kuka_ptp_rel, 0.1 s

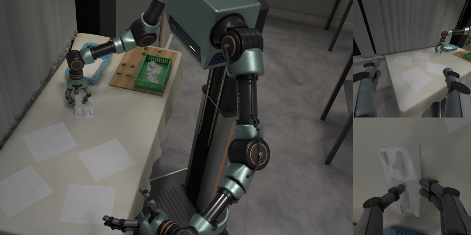R joints 2 20 71 22 -75 10, 408 -394 779, 0 1 -100, 96 -29 0, 29, tips 0 -24 146, 12 22 147, -12 23 146. L joints 8 43 56 121 -86 -16, 490 381 1027, 38 -89 -23, -92 -40 1, 126, tips 0 75 145, 12 -74 147, -12 -74 147. Torso joints 873. Base. Camera 774 1018 2064, -40 -61 -68, -88 46 11

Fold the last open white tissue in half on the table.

R: PTP_REL {A1 0.35, A2 -0.19, A3 -1.12, A4 -0.11, A5 0.72, A6 -0.35}
R: GRIP(29.4)
L: PTP_REL {A1 -0.04, A2 0.01, A3 0.08, A4 0.01, A5 0.05, A6 0.03}
